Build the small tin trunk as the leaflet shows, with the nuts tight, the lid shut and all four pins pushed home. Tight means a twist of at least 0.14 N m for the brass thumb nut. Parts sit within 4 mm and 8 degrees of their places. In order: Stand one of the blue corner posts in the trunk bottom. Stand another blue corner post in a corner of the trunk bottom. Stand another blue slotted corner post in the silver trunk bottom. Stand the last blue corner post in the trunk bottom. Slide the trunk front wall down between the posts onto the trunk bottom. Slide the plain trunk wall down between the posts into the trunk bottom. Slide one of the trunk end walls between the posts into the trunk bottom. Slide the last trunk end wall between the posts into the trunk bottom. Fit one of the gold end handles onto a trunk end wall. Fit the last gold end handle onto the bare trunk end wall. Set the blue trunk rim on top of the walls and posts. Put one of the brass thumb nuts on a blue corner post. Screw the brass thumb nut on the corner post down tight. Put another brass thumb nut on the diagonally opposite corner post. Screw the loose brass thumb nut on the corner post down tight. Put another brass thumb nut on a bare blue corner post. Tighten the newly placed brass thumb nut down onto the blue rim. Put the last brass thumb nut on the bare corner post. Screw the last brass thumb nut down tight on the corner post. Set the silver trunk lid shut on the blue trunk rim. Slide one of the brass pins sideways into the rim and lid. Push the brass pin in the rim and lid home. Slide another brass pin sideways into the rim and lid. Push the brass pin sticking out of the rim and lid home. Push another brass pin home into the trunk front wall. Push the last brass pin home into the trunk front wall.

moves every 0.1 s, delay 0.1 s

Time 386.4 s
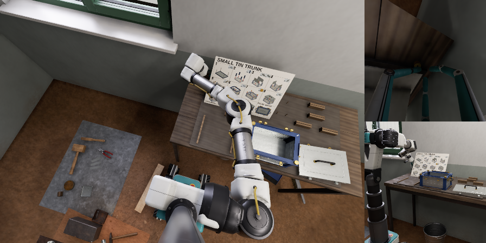C569 R540752430534588533530457585026t500481699i517510700m483510699e557668326

hold
R498500499
R498501499
R498502499
R499502499
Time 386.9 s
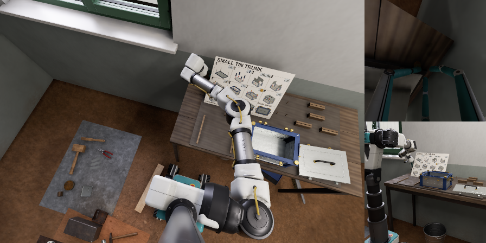C569 R540753430534588533530457585026t500481699i517510700m483510699e557668326

R500503499
R499503498
R499502498
R499502498
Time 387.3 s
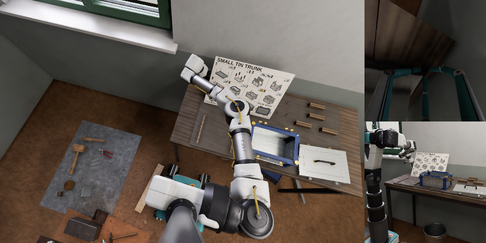C569 R540754430534588533530457585026t500481699i517510700m483510699e556669326

R499502499t500499501
R499503499t500498501
R499499499
Rt500496502
